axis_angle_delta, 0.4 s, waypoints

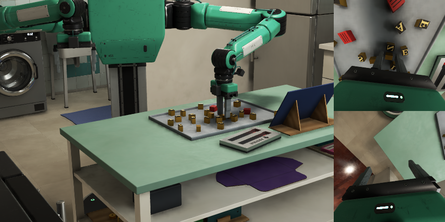R 574 -199 1100, 0 0 -100, 0 100 0, 110. L 520 332 891, 0 1 -100, 92 39 0, 34. Base. Camera 2295 -88 1450, -95 11 -29, 12 99 -2

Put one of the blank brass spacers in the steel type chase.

right position: 0.0 0.0 0.0
left gripper: 0.0
base: 0.0 0.0 0.0
